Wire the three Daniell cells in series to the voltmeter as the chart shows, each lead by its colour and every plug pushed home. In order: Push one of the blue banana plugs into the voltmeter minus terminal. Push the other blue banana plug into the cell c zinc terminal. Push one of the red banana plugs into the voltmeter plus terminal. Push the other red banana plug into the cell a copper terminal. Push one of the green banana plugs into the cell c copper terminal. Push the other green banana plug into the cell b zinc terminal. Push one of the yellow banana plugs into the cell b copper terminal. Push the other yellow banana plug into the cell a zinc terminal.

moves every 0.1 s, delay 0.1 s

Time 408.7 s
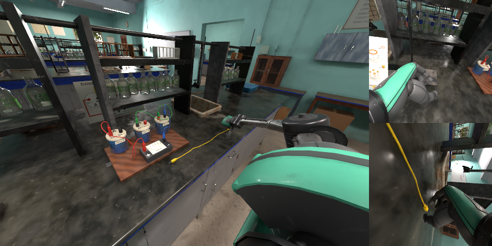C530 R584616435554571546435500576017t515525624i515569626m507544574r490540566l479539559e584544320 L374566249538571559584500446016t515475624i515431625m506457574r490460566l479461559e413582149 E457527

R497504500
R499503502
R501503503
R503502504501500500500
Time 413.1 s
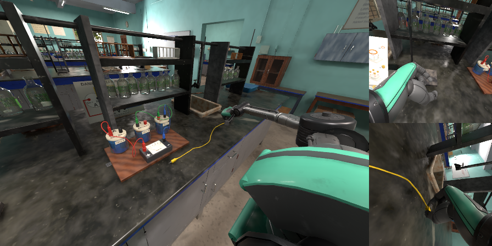C530 R575599432541583537442492581001t515535624i516558626m507544564r490542558l478541552e590541316 L374566249538571559584500446016t515475624i515431625m506457574r490460566l479461559e413582149 E457527

R470474476493507518500t502515495i502486495r500501499l500501499
R470474476493507518500t502516494i503485494
R471475476493506519500
R471475477493506519500
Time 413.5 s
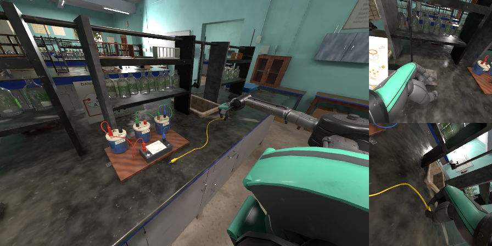C530 R563589421523594527452487587000t515536624i517558625m507545563r490543556l478542551e595539310 L374566249538571559584500446016t515475624i515431625m506457574r490460566l479461559e413582149 E457527

R471476477493507518500e507502492
R471477478493507518500e505504494
R472478478493507518500
R471480480493506518500
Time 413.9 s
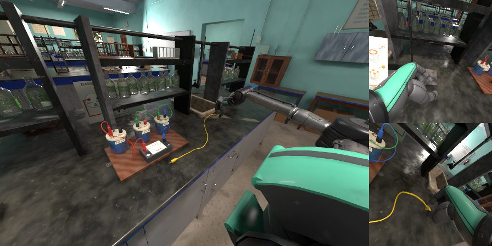C530 R550579412500598517465484592000t514536624i517558625m507545563r490543556l478542551e598540306 L374566249538571559584500446016t515475624i515431625m506457574r490460566l479461559e413582149 E457527

R471484484493506518500
R468489488493506518500t503514495
R458494490494506516500t503510497i500490496r499500499
R449497492495505514500t503507499i500493498
